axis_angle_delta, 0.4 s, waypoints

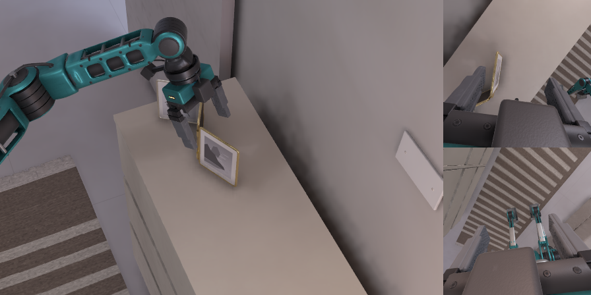R 484 1 271, 0 0 -100, 0 -100 0, 94. L 387 645 225, 41 -12 -91, -30 -95 0, 94. Camera 712 -211 1373, -19 57 -80, 93 36 3

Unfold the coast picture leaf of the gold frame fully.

done
